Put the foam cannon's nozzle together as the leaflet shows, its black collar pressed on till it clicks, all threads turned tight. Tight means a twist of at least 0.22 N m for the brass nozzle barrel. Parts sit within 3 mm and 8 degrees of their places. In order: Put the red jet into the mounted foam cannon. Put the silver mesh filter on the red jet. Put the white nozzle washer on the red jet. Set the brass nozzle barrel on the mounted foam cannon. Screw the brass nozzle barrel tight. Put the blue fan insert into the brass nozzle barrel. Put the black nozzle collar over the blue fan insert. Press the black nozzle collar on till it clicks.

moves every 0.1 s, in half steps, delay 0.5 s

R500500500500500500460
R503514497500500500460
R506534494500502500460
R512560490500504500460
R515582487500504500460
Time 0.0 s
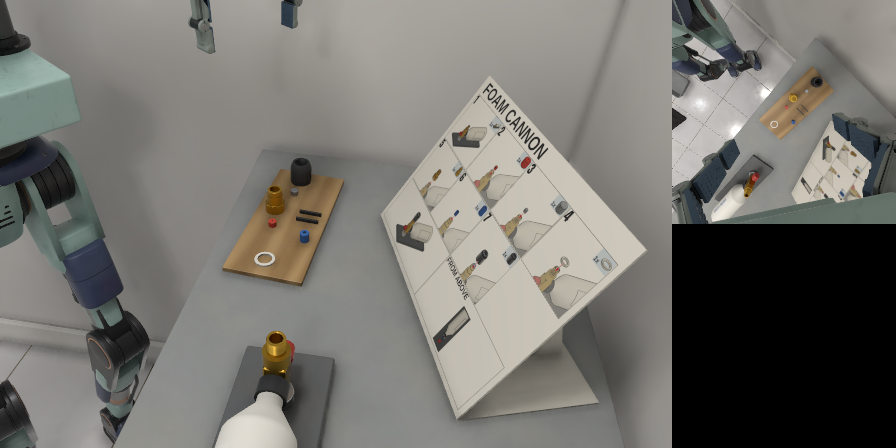C537 R474573449500600500568500573138e392472442

R517594487500506500460
R515598489500508500460
R514600490499508498460
R510600491499508498464
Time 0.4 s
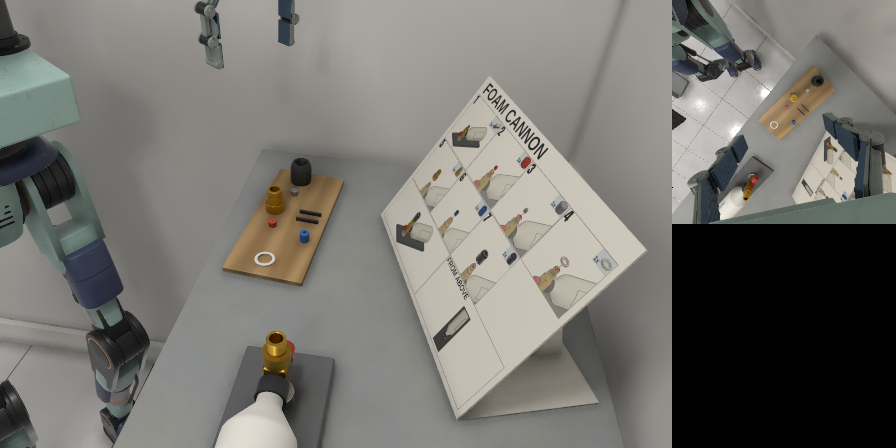C537 R476581448500600500569500572104e396473442

R508600493500508500500
R508600493500508500500
R507592496501508498500
R503580497501508498500
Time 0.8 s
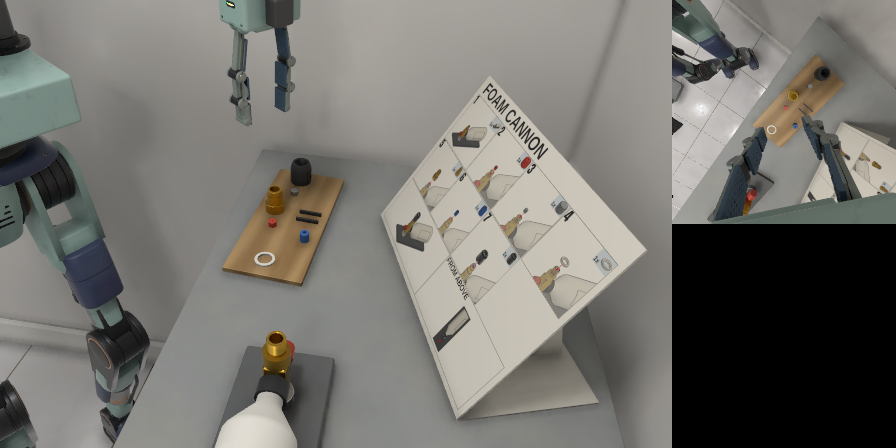C537 R479602446500600500573500568046e409480442

R501560498
R500544500499502498500
R501524502499502498500
hold
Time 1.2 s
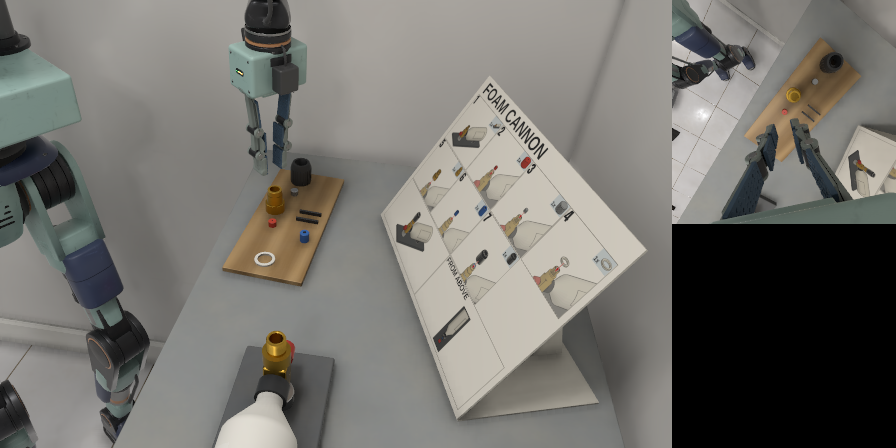C537 R481626444500600500577500563024e422489442

R500500500
hold
hold
R498512501
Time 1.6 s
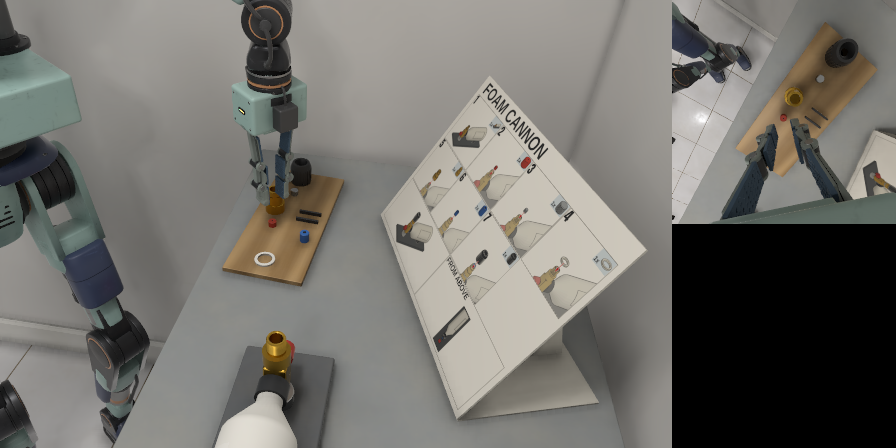C537 R481634444500600500579500562024e427494442

R498532501
R498544501
R500546500
R500538500500500500500
R500526500
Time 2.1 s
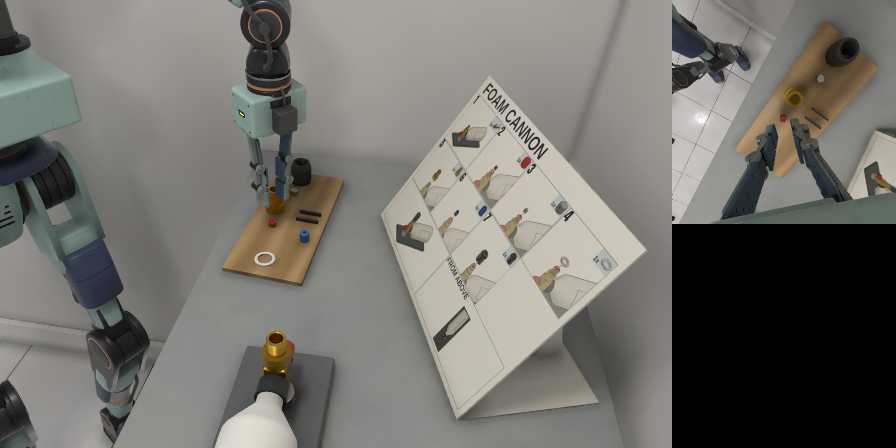C537 R481635444500600500579500562024e428495442

R502514499
R500506500
hold
hold
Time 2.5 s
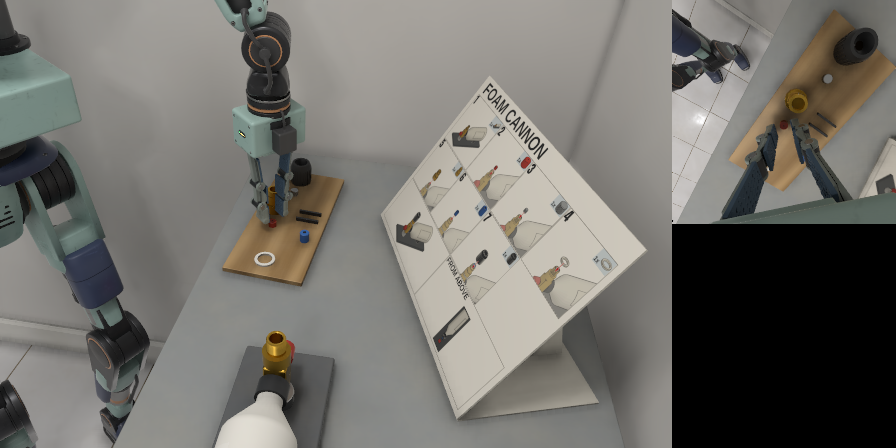C537 R480645444500600500579500562024e433500443

R500500500500500500486
R500500500
hold
hold
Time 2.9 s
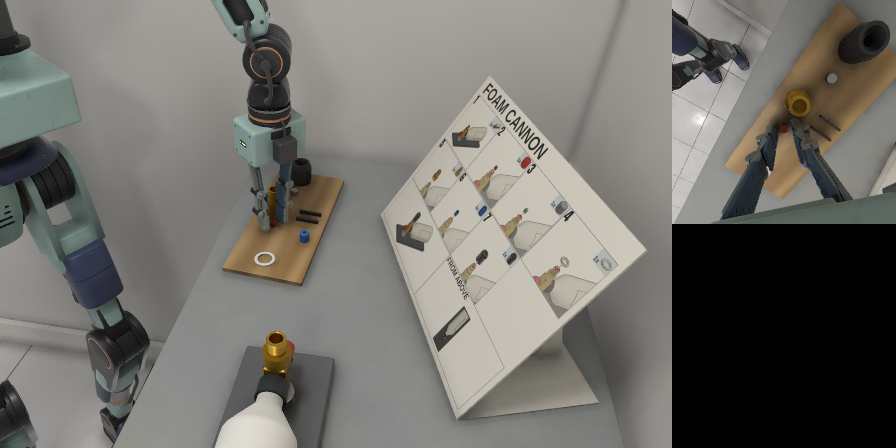C537 R481647444500600500579500562024e434502443

R500494500
R500474500
R500448500
R499418498
R500402487
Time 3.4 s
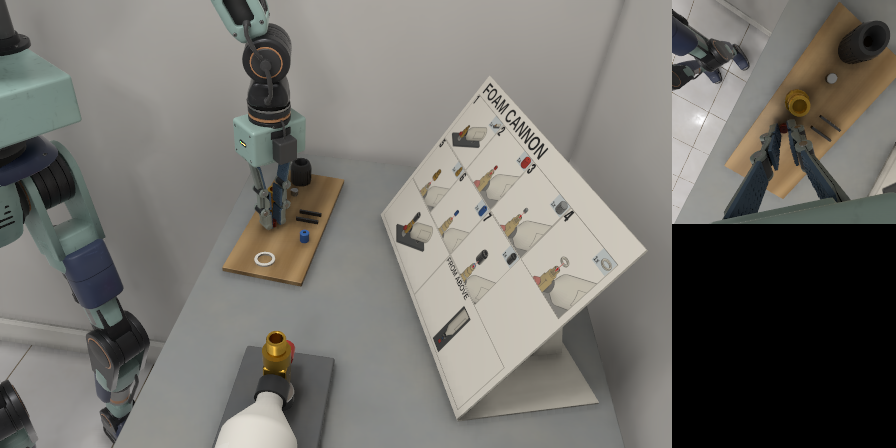C537 R481647444500600500579500562013e434502443

R504404463
R507418439
R509432418
R511446407
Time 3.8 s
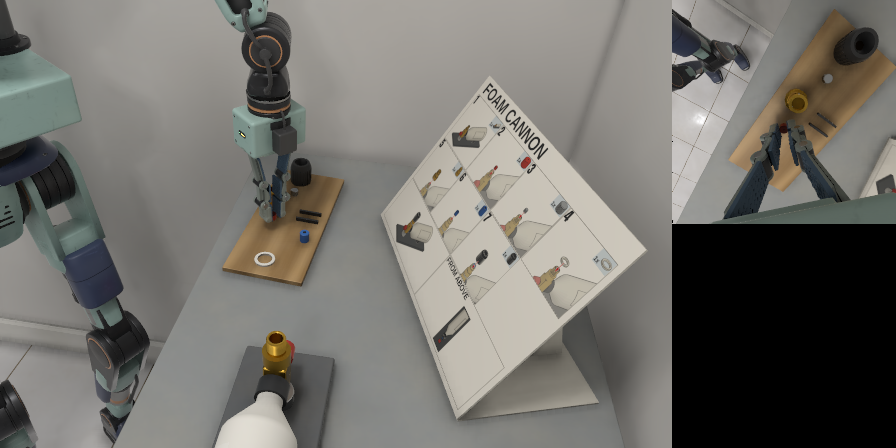C537 R481636444501600500579499562013e428495443

R514456400
R513464398
R512472394
R512478394
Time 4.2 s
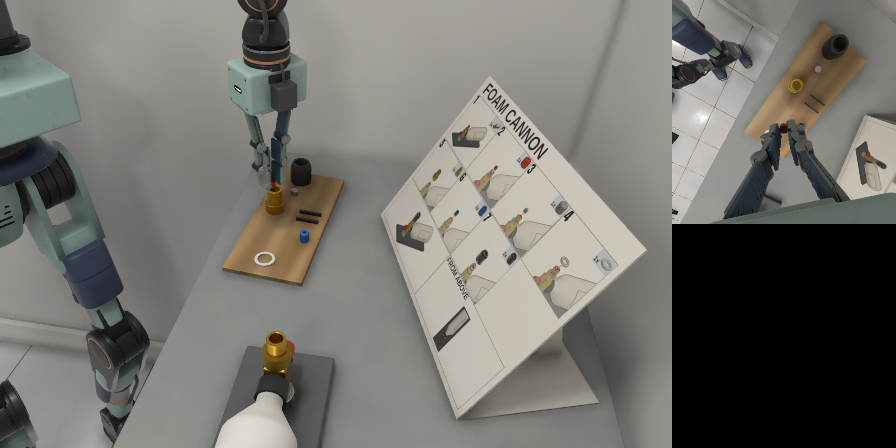C537 R482617432500600500579500562013e418486437

R513482392
R513484392
R512490394
R512494394
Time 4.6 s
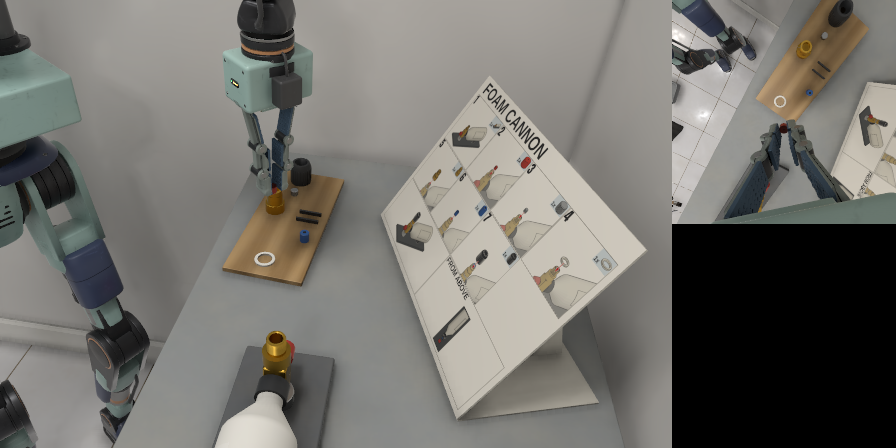C537 R484609413500600501579500562013e416486427

R513500392
R514508395
R511518407
R508524424
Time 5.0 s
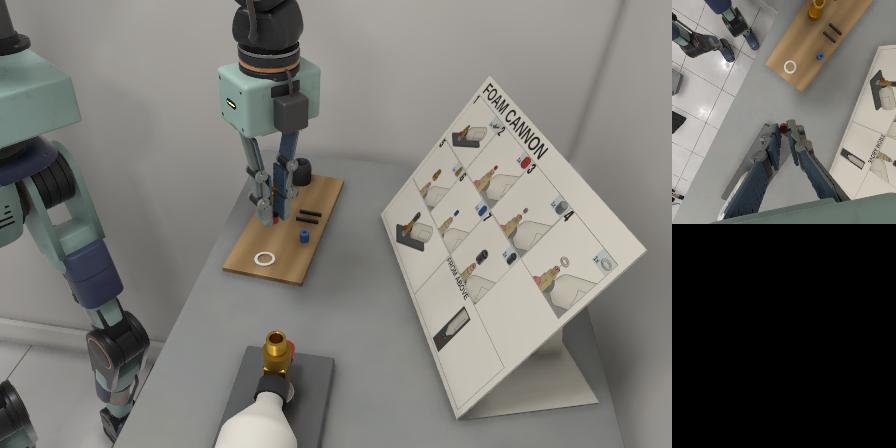C537 R487605389500600500579500562013e418490417

R506526450
R503524476
R502514491
hold
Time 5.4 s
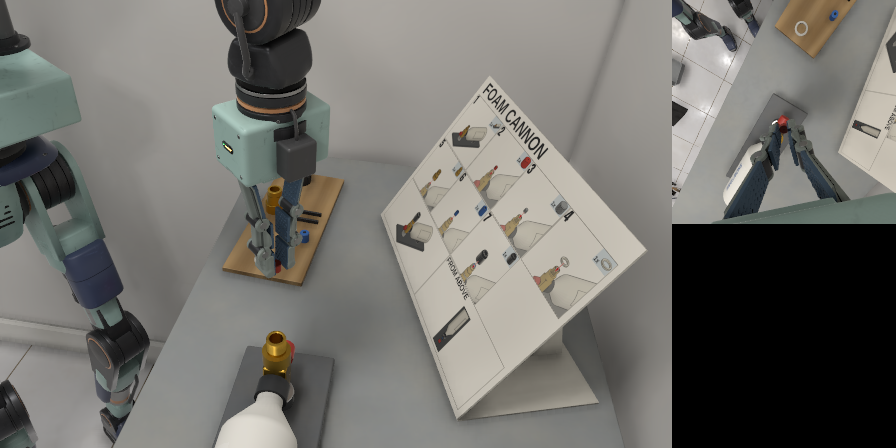C537 R489606366499600501579500562013e422499406

hold
R501500502
hold
hold
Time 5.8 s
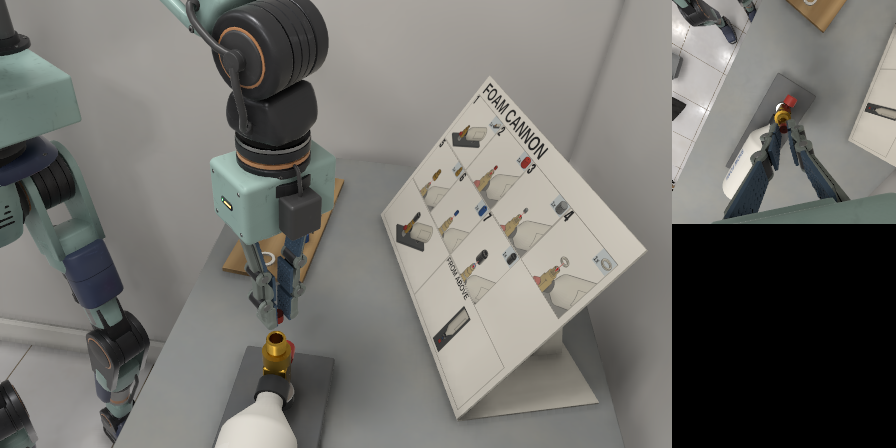C537 R490612356500600500579500562013e425504401

R498506501
R498518501
R498526501
R498526501
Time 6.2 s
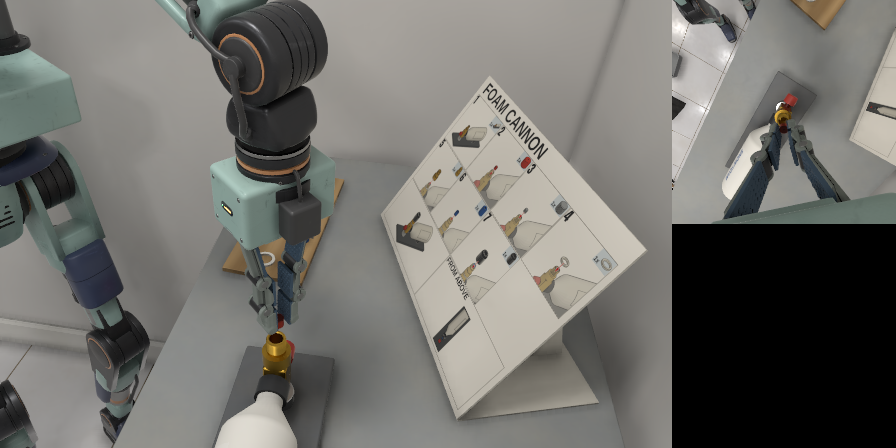C537 R490612356500600500579500562013e425504402

R498520501
R498514501
R500508500
hold
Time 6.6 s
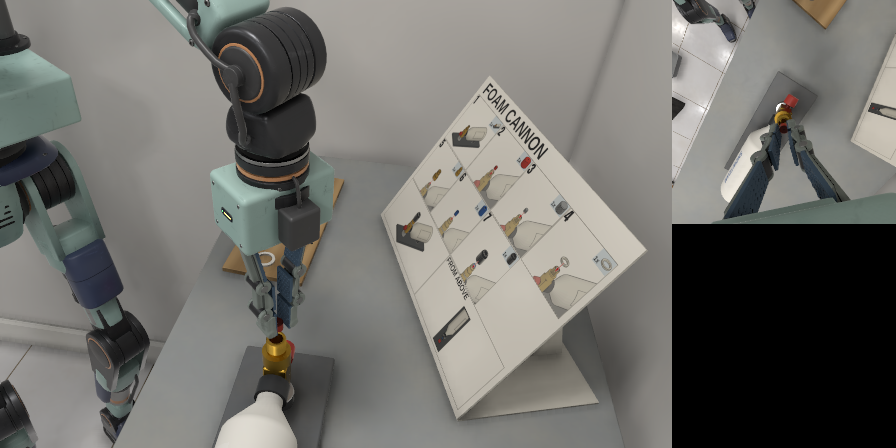C537 R490616356500600500579500562013e425505401

hold
R500500500500500500511
hold
hold
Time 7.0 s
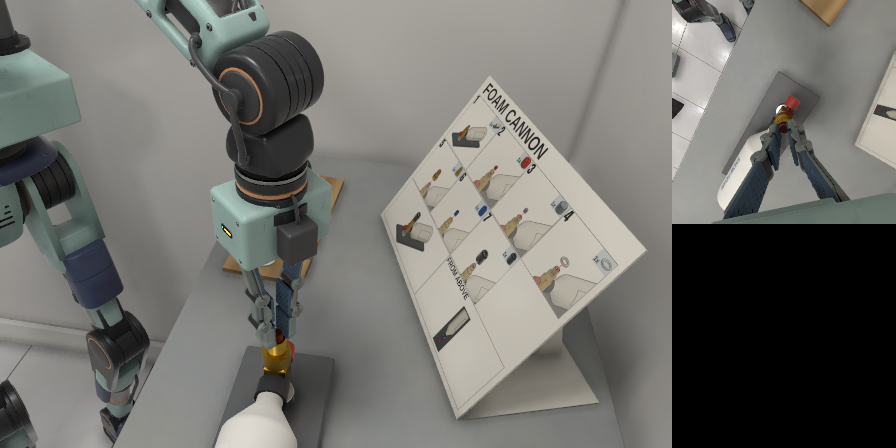C537 R490618356500600500579500562013e426506401

hold
hold
R500490508
R500474521500502500500
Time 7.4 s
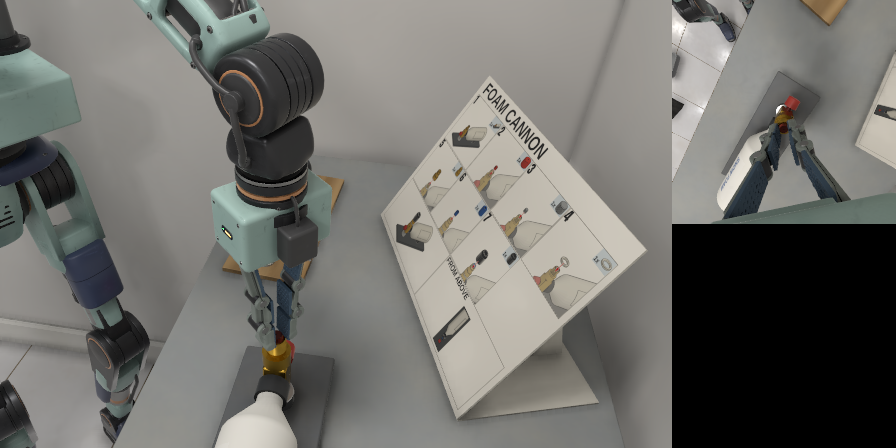C537 R490618356500600500579500562024e426507401

R500468548500504500500
R497476578500504500500
R499486599500506500500
R498492605501508502500
R498496605501510502500
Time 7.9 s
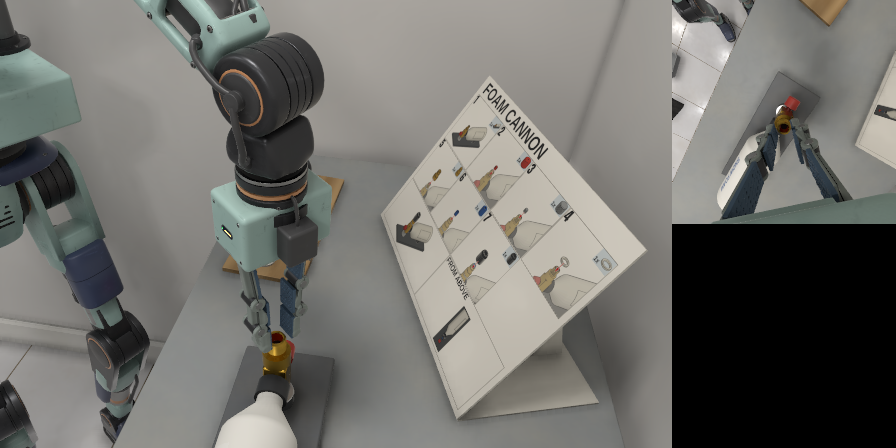C537 R490617358500600500579500561024e425504402

R498498603500510500500
R498500605502512499500
R498504605502512501500
R498508605501512502500
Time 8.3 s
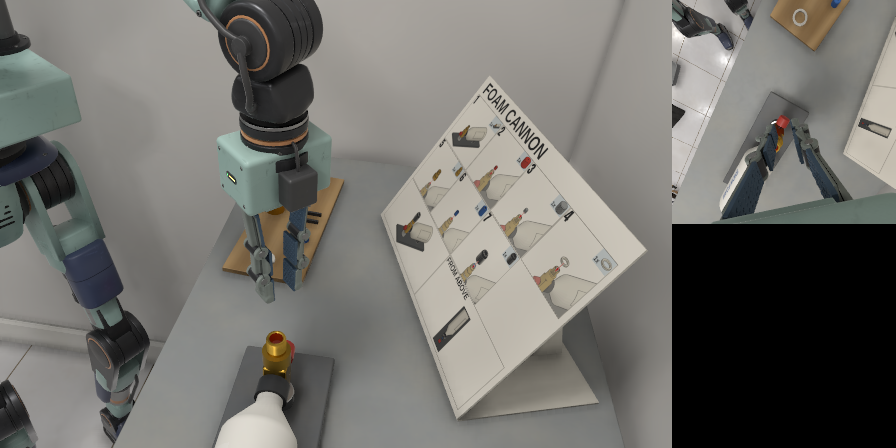C537 R490612378500600500582500557024e423496413

R498510603500514500500
R498510603500514500500
R500512604502514499500
R500516602502512501500
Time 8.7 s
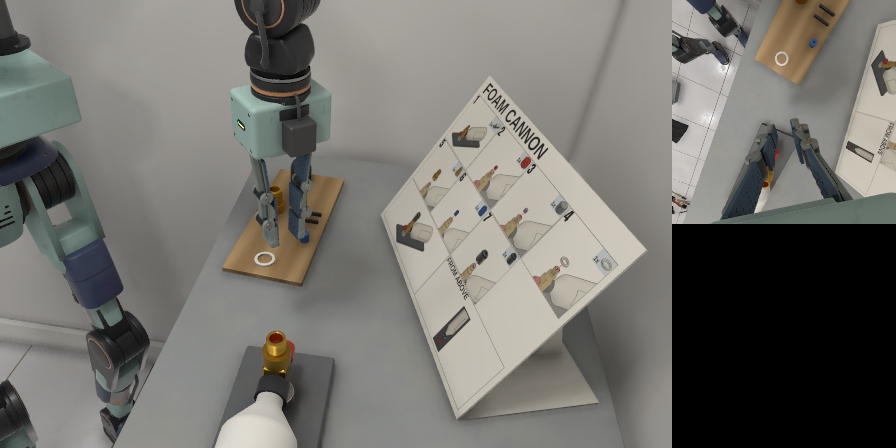C537 R489612401500600500587500550024e422491425

R497518601501512502500
R498522603500512500500
R498526603500512500500
R499532601502512499500
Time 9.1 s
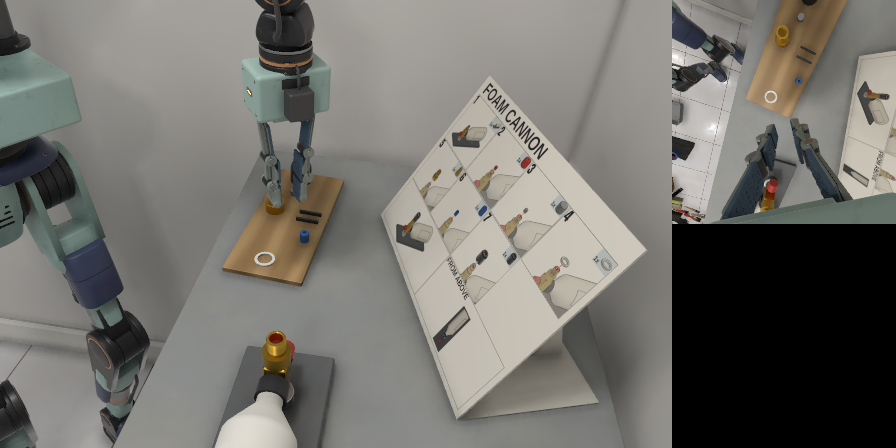C537 R489614421500600499591500542024e421489436

R500538596502510499500
R498546584500508500500
R499550567500506500500
R501546544502504499500
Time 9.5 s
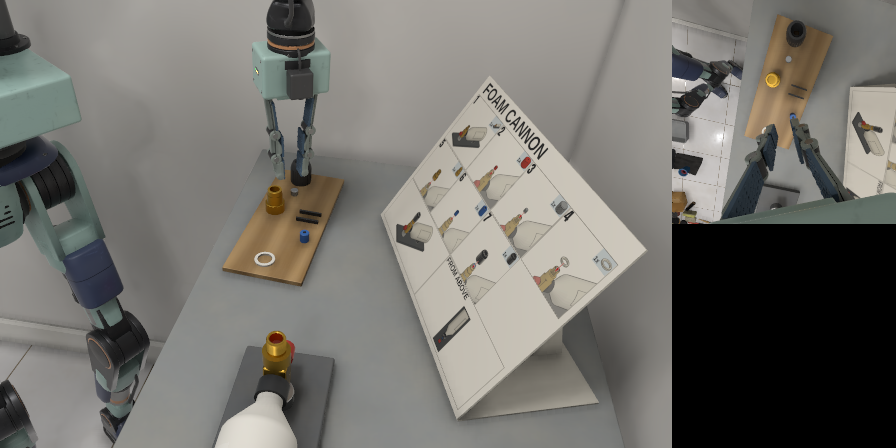C537 R489619444500600500594500533024e423491447

R500538521
R500524506502502499500
R501510502
hold
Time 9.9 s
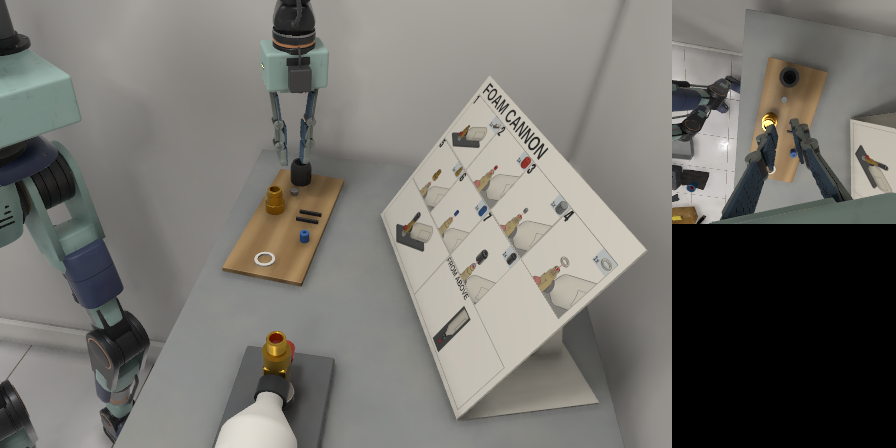C537 R489628463499600499597501526024e427496457

hold
R500502500
R500518500
R500536500
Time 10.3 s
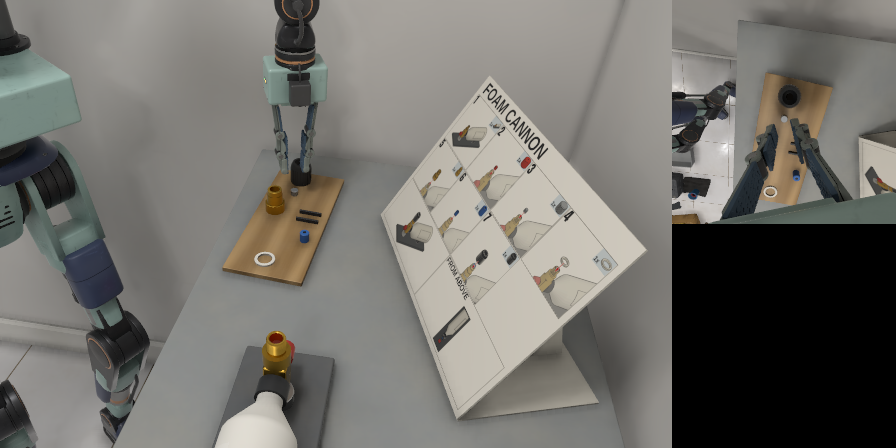C537 R489635468500600500597500524024e430500459

R499546498
R499542498
R500532500499500498500
R500522500
R500512500
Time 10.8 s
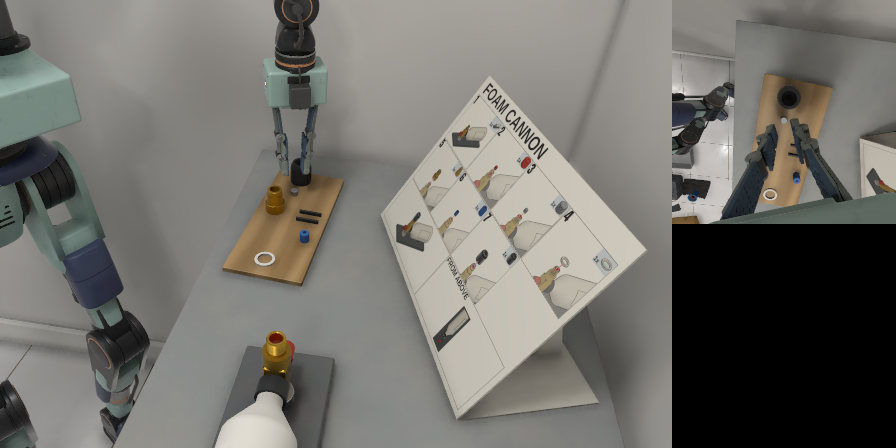C537 R489639468500600500597500524024e432502459

hold
R500500500
hold
R500500500500500500486
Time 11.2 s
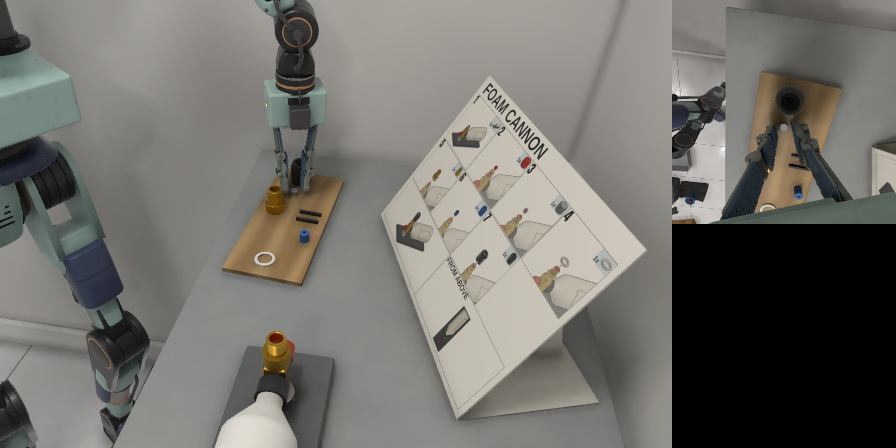C537 R489646468500600500597500524024e435506460

hold
hold
hold
R500496500
R500476500
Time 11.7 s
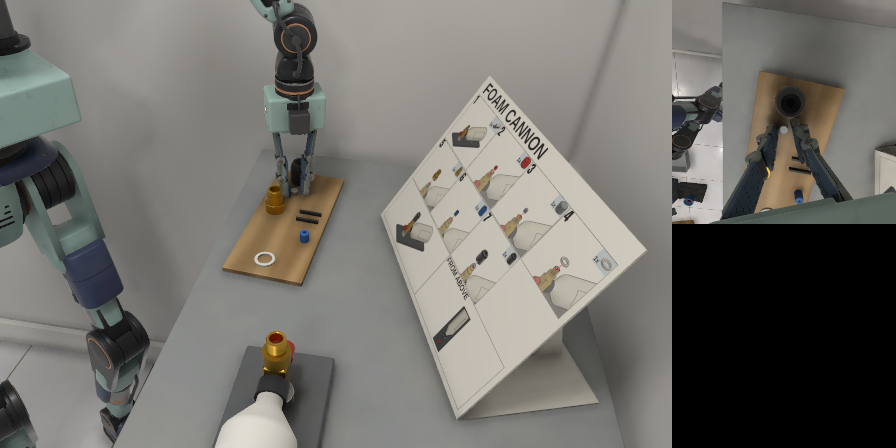C537 R489647468500600500597500524023e435507460

R499452498
R499424496
R499406490
R500410465
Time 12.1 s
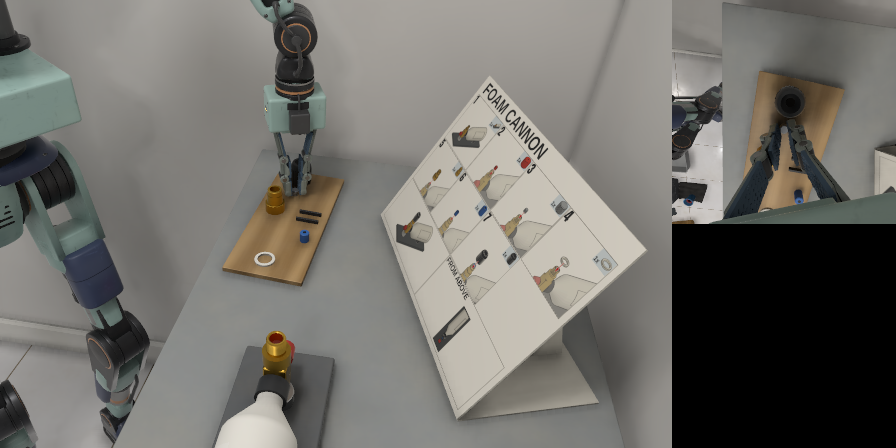C537 R489646468500600500597500524013e435507460

R499422435
R501438414
R503452405
R501464401
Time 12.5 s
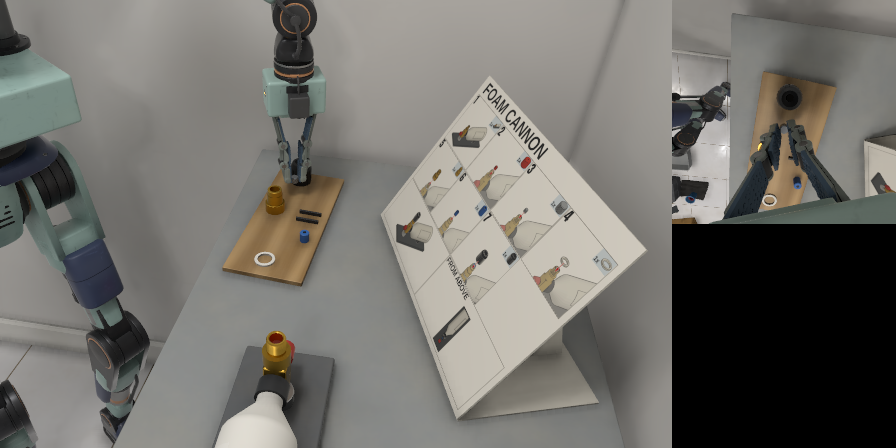C537 R489634467501600500597499524013e428497458

R502468397
R502472397
R502476397
R502480395
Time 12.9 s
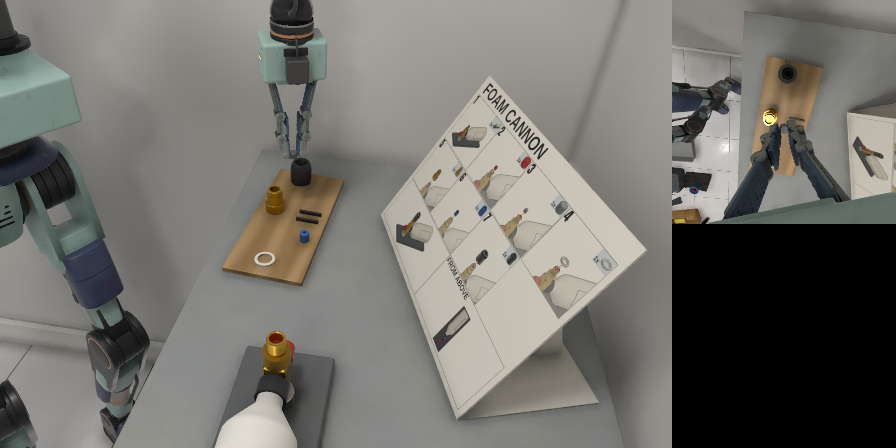C537 R489618453501600500597499524013e421489449

R502484395
R502488395
R503490393
R503492393
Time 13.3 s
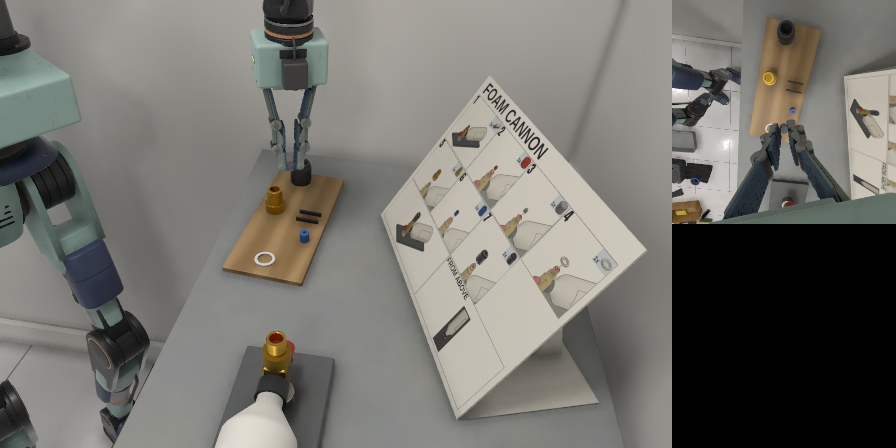C537 R489611430500600500597500524013e419487439

R501494393
R502496395
R502500395
R503506393
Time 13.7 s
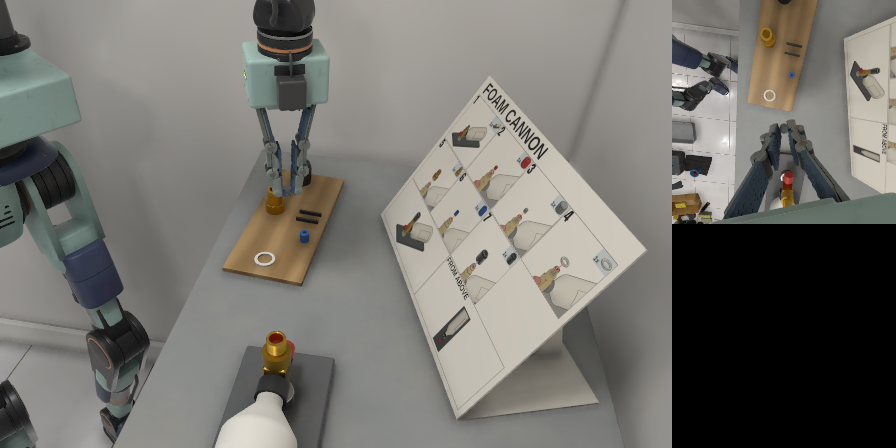C537 R489608407500600500597500524013e420489429

R502510397
R501516408
R502522422
R501524449
